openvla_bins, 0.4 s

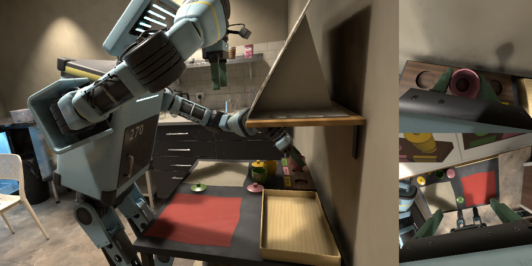R 63 -148 728, 9 97 25, -26 26 -93, 110. L 402 109 948, 67 74 -4, -34 25 -91, 57. Base. Camera 438, -9 -97 -24

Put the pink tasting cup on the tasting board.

128 128 128 128 128 128 255 132 142 131 128 128 128 111 128 128 128
